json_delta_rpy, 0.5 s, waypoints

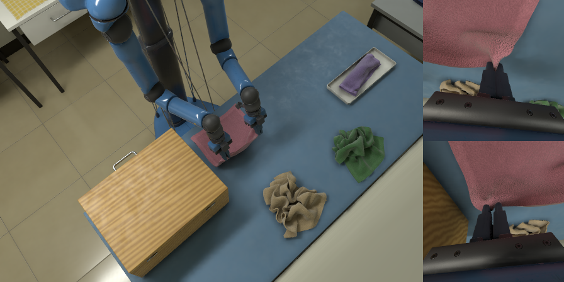R 544 -113 918, 35 1 -94, -2 100 0, 8. L 547 88 910, 35 -3 -94, -1 100 -4, 4. Base. Camera 1066 -493 2425, -37 23 -90, 63 77 -7

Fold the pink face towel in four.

{"right": {"position": {"x": -82.0, "y": 3.3, "z": 15.8}, "rotation": {"roll": 0.0, "pitch": -5.6, "yaw": 0.0}, "grip": 0.07}, "left": {"position": {"x": -82.0, "y": 2.2, "z": 18.6}, "rotation": {"roll": 0.8, "pitch": -5.5, "yaw": 0.0}, "grip": 0.00}, "base": {"forward": 0.1, "left": 0.0, "turn_left": 0.0}}
